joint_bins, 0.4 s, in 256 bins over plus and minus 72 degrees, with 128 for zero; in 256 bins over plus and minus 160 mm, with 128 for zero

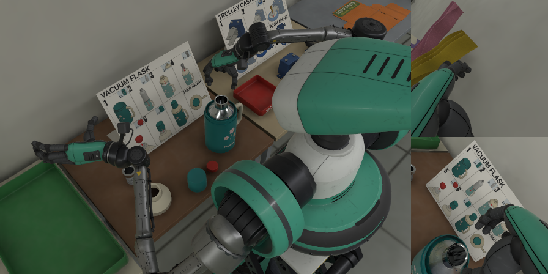R joints 86 58 -79 120 -110 67 -144, 460 -115 313, -1 0 -100, 87 49 0, 64, tips 15 7 124, 24 86 125, 6 86 125, -10 41 66, -21 39 59. L joints 9 48 -12 123 -35 -71 153, 541 381 401, 100 1 -2, 0 -99 -14, 96, tips 15 36 106, 21 -130 107, 4 -130 108, -13 -131 105, -30 -123 86. Torso joints 354. Base. Camera -174 486 1130, 48 -40 -78, -65 -76 -2

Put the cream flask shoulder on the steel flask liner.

127 122 127 127 125 128 131 201 128 123 128 128 133 128 128 133 128 128 128 128 128 128 128 128 128 128 128 128 128 128 255 128 128 128 128 128 128 128 128 128 128 128 128 128 128 128 128 128 128 128
